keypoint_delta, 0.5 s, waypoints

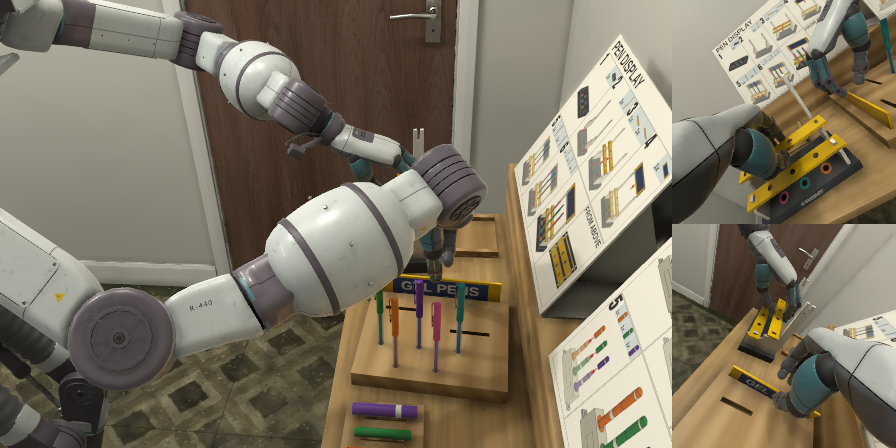R 126 673 875, 1 100 1, 23 -1 97, 22, tips 21 36 153, 30 80 155, 6 79 155. L 63 676 1081, 25 97 0, -96 24 14, 21, tips 26 -67 146, 30 -109 154, 6 -107 155. Base. Camera 769, -3 56 83, 100 6 0

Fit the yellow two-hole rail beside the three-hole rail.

R500500500499500495501500504t500500499i500500500 L501505501511497497482505501t499488494i500507500m501507499 B500500500
